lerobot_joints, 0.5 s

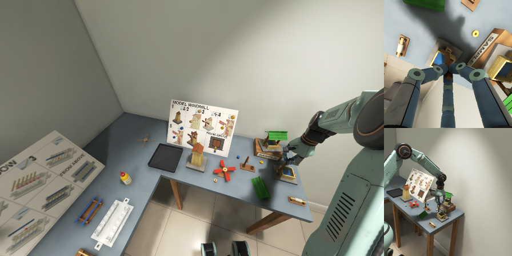R joints 37 24 99 8 49 -22, 385 -299 140, 0 0 -100, 94 -34 0, 3, tips 0 -9 146, 8 5 147, -9 5 147. Torso joints 230. Base. Camera 57 206 702, 72 -3 -69, -5 -100 0
{"j1.pos": 37.0, "j2.pos": 24.1, "j3.pos": 99.4, "j4.pos": 8.0, "j5.pos": 48.8, "j6.pos": -22.1, "grip.pos": 2, "thumb_x.pos": 0.0, "thumb_y.pos": -9.0, "thumb_z.pos": 146.1, "index_x.pos": 8.3, "index_y.pos": 5.0, "index_z.pos": 147.1, "middle_x.pos": -8.5, "middle_y.pos": 5.3, "middle_z.pos": 147.2, "t1.pos": 230.0, "forward.pos": 0.0, "left.pos": 0.0, "turn_left.pos": 0.0}

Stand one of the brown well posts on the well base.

{"j1.pos": 37.0, "j2.pos": 24.1, "j3.pos": 101.3, "j4.pos": 8.6, "j5.pos": 45.3, "j6.pos": -21.3, "grip.pos": 0, "thumb_x.pos": 0.0, "thumb_y.pos": -4.7, "thumb_z.pos": 143.9, "index_x.pos": -4.0, "index_y.pos": 2.0, "index_z.pos": 140.9, "middle_x.pos": 3.6, "middle_y.pos": 2.3, "middle_z.pos": 141.1, "t1.pos": 230.0, "forward.pos": 0.1, "left.pos": -0.1, "turn_left.pos": 0.0}
